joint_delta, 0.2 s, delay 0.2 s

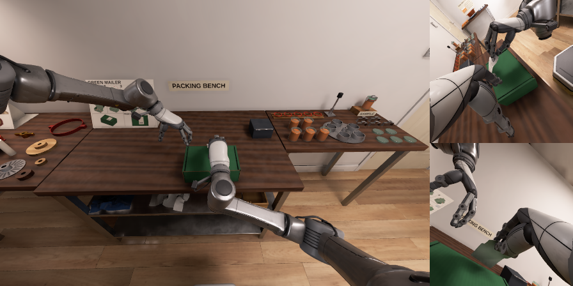R joints 30 20 -60 108 -58 -72 80, 623 -11 954, 87 0 -50, 50 0 87, 0, tips 17 41 134, 25 53 135, 6 54 134, -11 51 131. L joints 101 54 -123 79 -22 47 96, 659 162 945, 0 11 -99, -1 99 11, 104, tips 9 10 133, 25 -109 136, 7 -112 136, -11 -113 132. Torso joints 680. Base. Camera 140 -1 1386, 75 -2 -66, -3 -100 0

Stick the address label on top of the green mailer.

R500493497497496497499500t498507498i499496499m500498499r500499499 L498507503512499494499500t500500500i500496499m500500500r500500500 B500500500
